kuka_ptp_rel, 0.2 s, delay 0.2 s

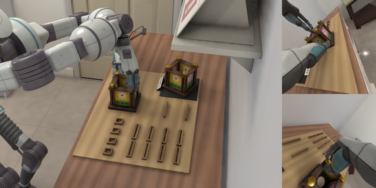R joints 151 -6 -96 83 88 -111 132, 687 235 143, 2 0 -100, 64 -77 2, 20, tips 21 36 153, 34 77 155, 9 76 154. L joints 16 73 39 130 92 -76 -20, 539 421 28, 13 12 -98, -66 75 0, 36, tips 73 -128 92, 37 -178 119, 7 -190 126. Torso joints 284. Base. Camera 1351 -858 1114, -39 68 -62, 87 49 0

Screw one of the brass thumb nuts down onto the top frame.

R: GRIP(29.6)
R: SET_thumb({thumb_x 0.4, thumb_y 1.8, thumb_z 0.0})
R: SET_index({index_x 0.0, index_y -0.9, index_z 0.0})
L: GRIP(35.2)
